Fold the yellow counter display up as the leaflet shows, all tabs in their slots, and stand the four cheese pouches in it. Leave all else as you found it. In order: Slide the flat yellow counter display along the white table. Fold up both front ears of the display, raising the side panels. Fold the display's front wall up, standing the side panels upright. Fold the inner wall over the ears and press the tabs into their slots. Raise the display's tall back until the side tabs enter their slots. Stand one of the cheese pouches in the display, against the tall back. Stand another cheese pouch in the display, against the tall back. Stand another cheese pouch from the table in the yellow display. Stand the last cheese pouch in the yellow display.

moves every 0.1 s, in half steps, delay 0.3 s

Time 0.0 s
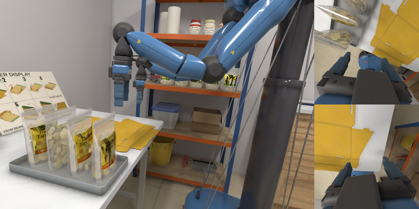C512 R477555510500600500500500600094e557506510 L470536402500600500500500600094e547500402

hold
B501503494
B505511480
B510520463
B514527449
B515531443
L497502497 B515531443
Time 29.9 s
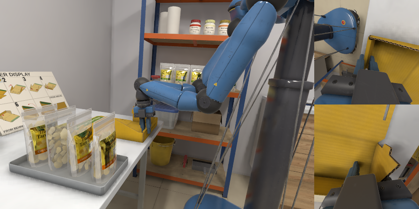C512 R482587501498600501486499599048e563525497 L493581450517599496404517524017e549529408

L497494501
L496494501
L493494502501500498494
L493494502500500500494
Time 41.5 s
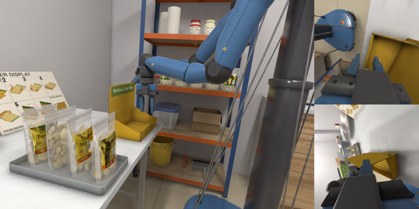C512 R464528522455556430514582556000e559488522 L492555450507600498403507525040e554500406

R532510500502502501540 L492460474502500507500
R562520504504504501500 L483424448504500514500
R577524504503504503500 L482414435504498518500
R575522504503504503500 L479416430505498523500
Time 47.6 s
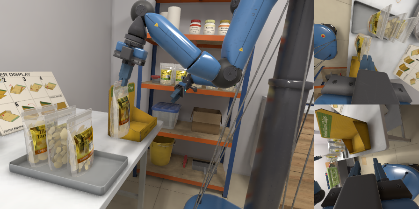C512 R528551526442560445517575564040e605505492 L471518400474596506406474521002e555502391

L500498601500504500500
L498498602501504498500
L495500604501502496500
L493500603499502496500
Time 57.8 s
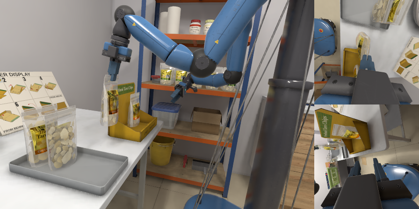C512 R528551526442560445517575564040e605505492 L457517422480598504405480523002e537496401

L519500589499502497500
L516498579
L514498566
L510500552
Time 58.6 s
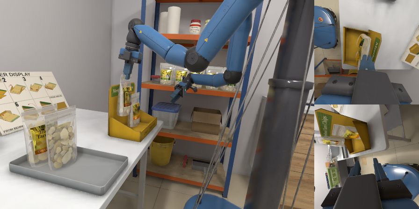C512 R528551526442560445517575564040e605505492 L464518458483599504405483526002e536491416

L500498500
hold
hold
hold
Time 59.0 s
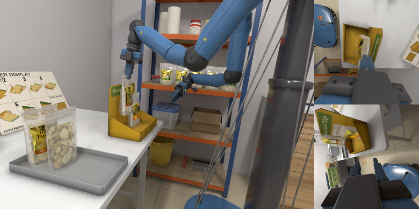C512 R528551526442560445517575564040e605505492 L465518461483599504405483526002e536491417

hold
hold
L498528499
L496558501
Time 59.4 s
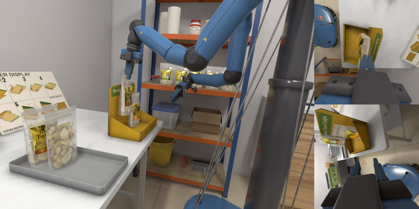C512 R528551526442560445517575564040e605505492 L465518461483599504405483527002e536491417

L494570500502502501500
L496568499502502501500
L499564497
L500558500
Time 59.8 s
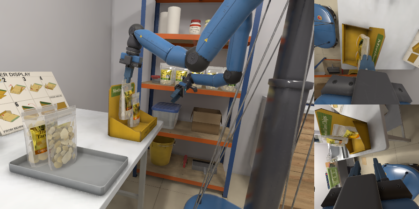C512 R528551526442560445517575564040e605505492 L464524461484599504405483527002e537492417

L502550501
L503540499500500500532
L501522498
hold
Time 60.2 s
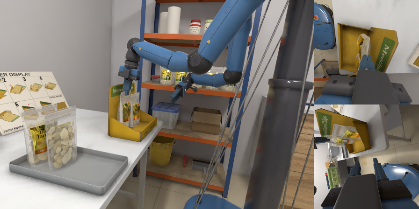C512 R528551526442560445517575564040e605505492 L463537461484599505405483527002e539493415

hold
hold
hold
hold
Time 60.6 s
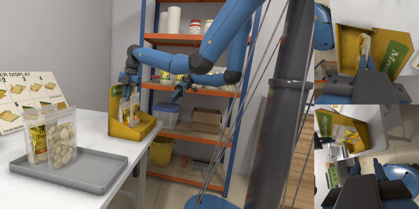C512 R528551526442560445517575564040e605505492 L463545461484599505405483527014e540494414

hold
L505456497
L506414489499500497500
L501414465
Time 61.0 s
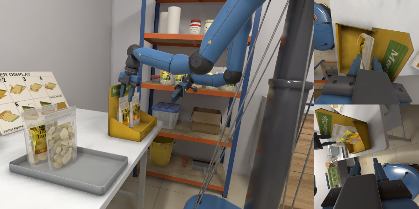C512 R528551526442560445517575564040e605505492 L463545461484599505405483527034e540494414

L492436434499500496506
L487468411
L480490401499500497500
L478500396499500496500
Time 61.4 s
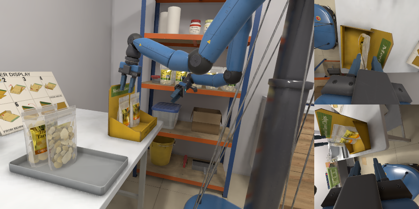C512 R528551526442560445517575564040e605505492 L464531457484599505405484527034e539494414

L477500398499498496500
L471500402497498497500
L464502404
L452502408499498497500
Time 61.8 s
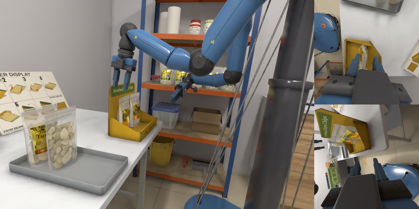C512 R528551526442560445517575564040e605505492 L460527436487599505405487528040e538495406

L445502412499498497500
L440500413499498497500
L440500415499498497500
L439500417499500497500
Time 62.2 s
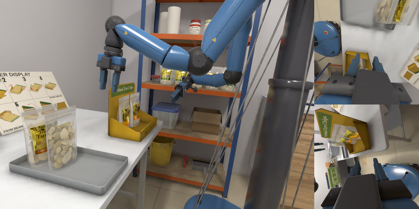C512 R528551526442560445517575564040e605505492 L452528415490599504404489526040e533493399

L441500417499500497500
L441500417
L445500423498498499500
L465500453
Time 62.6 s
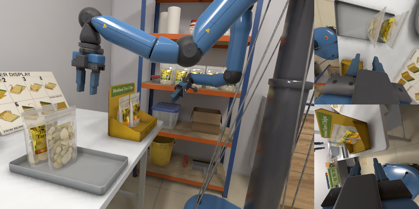C512 R528551526442560445517575564040e605505492 L438528396492600503404492526040e521486392

L488500485498500499500
hold
hold
L502498501
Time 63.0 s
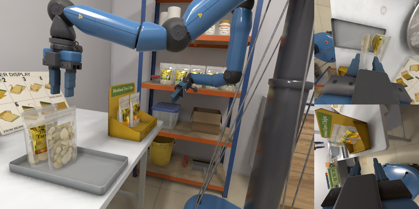C512 R528551526442560445517575564040e605505492 L428528381494600503403493525040e511477385

hold
L500512500
L500532500
L500546500499500502500
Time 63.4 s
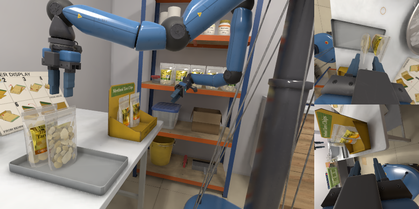C512 R528551526442560445517575564040e605505492 L427528381494600502403494525040e511477386

L500548500
L500548500
L500548500
L500538500
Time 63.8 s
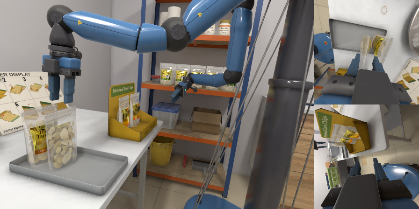C512 R528551526442560445517575564040e605505492 L427534381493600502403493525040e511477386

hold
hold
hold
L502500501500500500460
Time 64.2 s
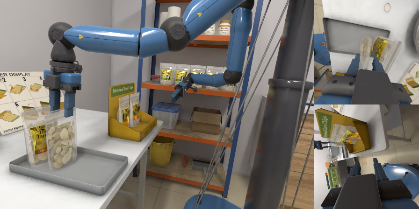C512 R528551526442560445517575564040e605505492 L427544381493600502403493525040e511477386

hold
L500500500
hold
hold
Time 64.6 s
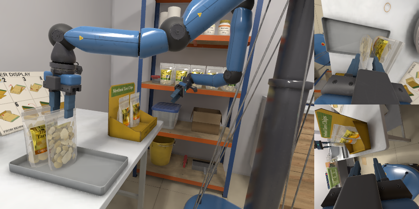C512 R528551526442560445517575564040e605505492 L427545381493600502403493525040e511477386

hold
hold
hold
L502472501
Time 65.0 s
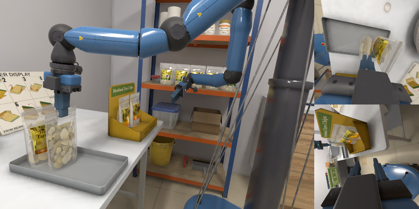C512 R528551526442560445517575564040e605505492 L427545381493600502403493525002e511477386

L505446504
L513438511
L524442516500500500500
L535454526501500503500
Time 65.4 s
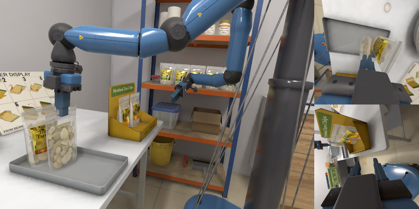C512 R528551526442560445517575564040e605505492 L427543381493600502403493525002e511477386

L548466535
L560472543501500503500
L568476550501500504500
L575478554502500507500
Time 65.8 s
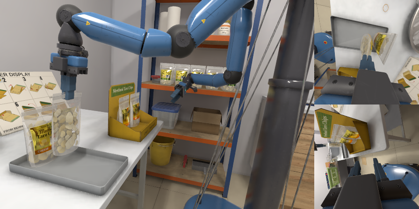C512 R528551526442560445517575564040e605505492 L432530385492600502404491525002e516483388

L580476558503500509500
L580480562505502510500
L577484566504502512500
L574488571503500509500
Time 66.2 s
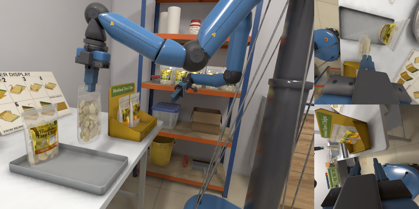C512 R528551526442560445517575564040e605505492 L447525395487599503404487525002e530492392

L568492575503500505500
L558498580503502505500
L551500587
L543500592501500503500
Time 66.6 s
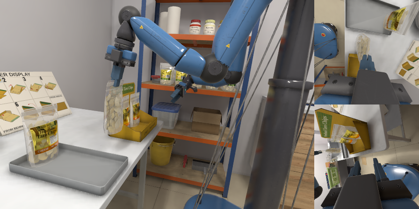C512 R528551526442560445517575564040e605505492 L464521410479598505406478525002e547500395

L538500597
L532502601502502501500
L529502602501502498500
L527504602
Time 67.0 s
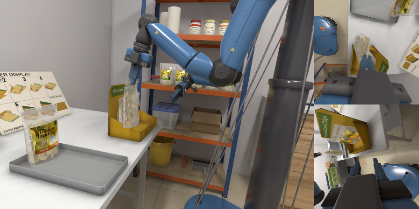C512 R528551526442560445517575564040e605505492 L476521428476597506406476526002e555502399

L526506601499502496500
L526512599500502494500
L524516599500500494500
L520518591500500494500
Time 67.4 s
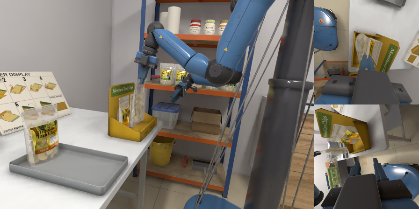C512 R528551526442560445517575564040e605505492 L482521451477597506406476526002e554501406

L517518582
L513518568501500496500
L510516552
L508510534
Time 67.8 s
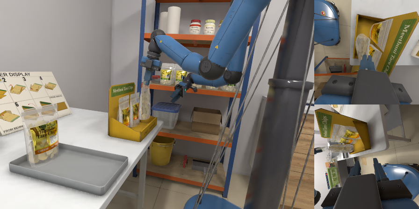C512 R528551526442560445517575564040e605505492 L488525472481598504406481527002e551497416

L503506522
hold
L501500503
hold
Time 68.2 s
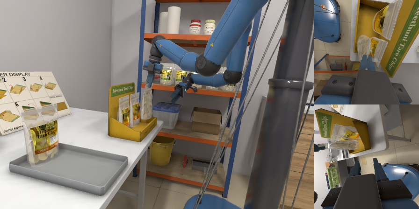C512 R528551526442560445517575564040e605505492 L490529484483598505405482527002e549495423

hold
hold
hold
hold
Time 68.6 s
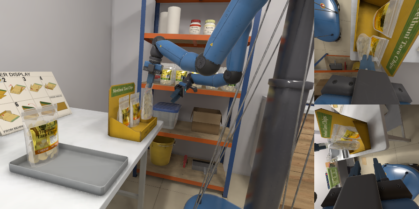C512 R528551526442560445517575564040e605505492 L490529486483598505405482527002e549494423

hold
L496522505497500495500
L493546508497502491500
L496552507497502491500
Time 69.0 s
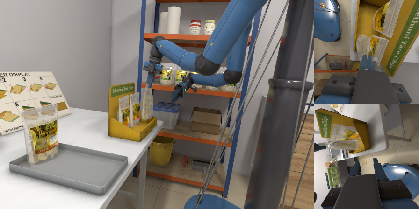C512 R528551526442560445517575564040e605505492 L490529486483598505405482527002e549494423

L499548504499500491500
L500542500499500491500
L501532498498500493532
L501518498
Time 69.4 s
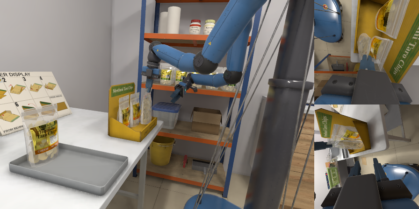C512 R528551526442560445517575564040e605505492 L489536487488599503405487528002e547493425

hold
hold
hold
hold
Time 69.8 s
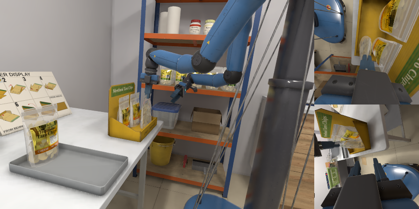C512 R528551526442560445517575564040e605505492 L489544487493600501404493528002e546492426

hold
hold
hold
hold
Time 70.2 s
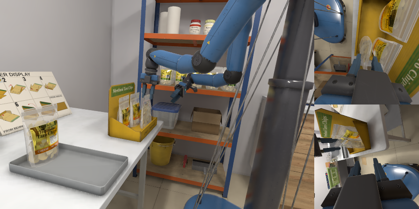C512 R528551526442560445517575564040e605505492 L489545487493600502404493528034e546492426

L502492501
L505454497
L506416489
L498416461501500503500
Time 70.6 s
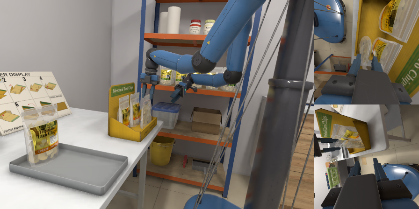C512 R528551526442560445517575564040e605505492 L489545487493600502404493528034e546492426

L485438430
L476468408501500504500
L470490400500500506506
L469502395501500504500
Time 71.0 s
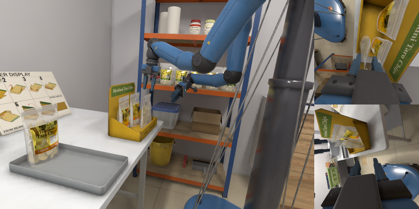C512 R528551526442560445517575564040e605505492 L490531483492600502404492528034e546493424

L467502396
L468500399500500506500
L469500397501500509500
L469500397
